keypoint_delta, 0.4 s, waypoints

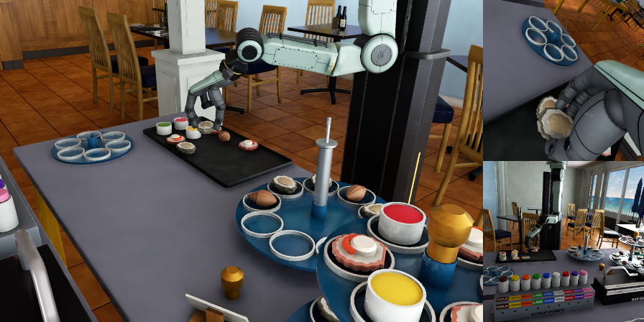R -99 410 1129, -1 100 1, -90 -1 43, 46, tips 20 21 148, 31 85 150, 9 86 149, -13 51 67. Base. Camera 517, 1 43 90, 100 -1 0

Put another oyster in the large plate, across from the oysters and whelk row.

R519493361485500499517501496t501512498i499495499m499495499r500499501 B500500500
